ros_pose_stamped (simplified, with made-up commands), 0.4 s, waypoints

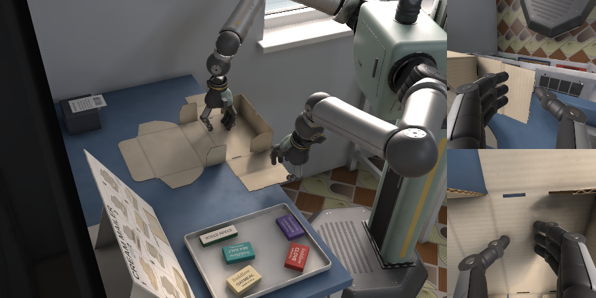R 569 -104 821, 0 -1 -100, -95 -31 0, 40, tips 0 -29 145, 23 28 147, 0 29 147, -23 28 147. L 395 170 849, 11 -36 -92, -29 88 -38, 43, tips 0 31 145, 23 -29 147, 0 -29 146, -23 -29 146. Base. Camera 717 1273 1820, -9 -78 -62, -99 11 1
right_pose: {position: {x: 0.5693, y: -0.1036, z: 0.8207}, orientation: {x: 0.811, y: -0.586, z: 0.001, w: 0.004}}
right_gripper: {position: 0.0397}
right_thumb: {thumb_x: 0.0000, thumb_y: -0.0287, thumb_z: 0.1450}
right_index: {index_x: 0.0230, index_y: 0.0279, index_z: 0.1469}
right_middle: {middle_x: 0.0000, middle_y: 0.0288, middle_z: 0.1468}
right_ring: {ring_x: -0.0230, ring_y: 0.0281, ring_z: 0.1467}
left_pose: {position: {x: 0.3954, y: 0.1703, z: 0.8490}, orientation: {x: -0.156, y: 0.969, z: -0.192, w: 0.026}}
left_gripper: {position: 0.0431}
left_thumb: {thumb_x: 0.0000, thumb_y: 0.0315, thumb_z: 0.1448}
left_index: {index_x: 0.0230, index_y: -0.0295, index_z: 0.1468}
left_middle: {middle_x: 0.0000, middle_y: -0.0293, middle_z: 0.1465}
left_ring: {ring_x: -0.0230, ring_y: -0.0295, ring_z: 0.1464}
base: {forward: 0.0000, left: 0.0000, turn_left: 0.000}

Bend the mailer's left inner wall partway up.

right_pose: {position: {x: 0.5679, y: -0.1027, z: 0.8055}, orientation: {x: 0.811, y: -0.585, z: -0.001, w: 0.004}}
right_gripper: {position: 0.0385}
right_thumb: {thumb_x: 0.0000, thumb_y: -0.0311, thumb_z: 0.1464}
right_index: {index_x: 0.0230, index_y: 0.0281, index_z: 0.1465}
right_middle: {middle_x: 0.0000, middle_y: 0.0247, middle_z: 0.1468}
right_ring: {ring_x: -0.0230, ring_y: 0.0276, ring_z: 0.1469}
left_pose: {position: {x: 0.3983, y: 0.1695, z: 0.8484}, orientation: {x: -0.156, y: 0.969, z: -0.191, w: 0.025}}
left_gripper: {position: 0.0434}
left_thumb: {thumb_x: 0.0000, thumb_y: 0.0310, thumb_z: 0.1450}
left_index: {index_x: 0.0230, index_y: -0.0298, index_z: 0.1468}
left_middle: {middle_x: 0.0000, middle_y: -0.0299, middle_z: 0.1462}
left_ring: {ring_x: -0.0230, ring_y: -0.0288, ring_z: 0.1469}
base: {forward: 0.0000, left: 0.0001, turn_left: 0.000}
